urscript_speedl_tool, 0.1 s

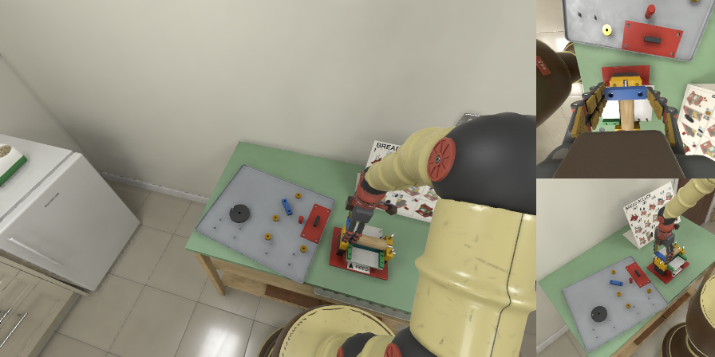R 291 796 401, 1 100 -1, 26 0 96, 79. Base. Camera 974, 0 79 62, 100 0 0

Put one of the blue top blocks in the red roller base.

speedl(in_tool([0.003, -0.003, 0.065, 0.00, 0.00, 0.00]), a=5)
rq_move(120)
set_base([0.000, 0.000, 0.00])
